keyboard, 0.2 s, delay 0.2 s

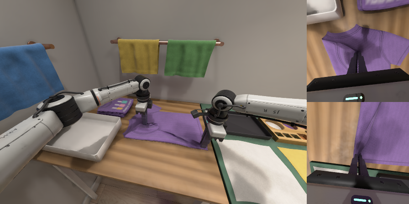R 244 457 294, 1 100 0, 19 0 98, 5. L -50 458 442, 1 100 1, 19 -1 98, 5. Base. Head 10 35. Camera 1257, 0 57 82, 100 0 0

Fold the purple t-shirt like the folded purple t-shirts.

R> a2 s14 z2 L> a2 s14 z2
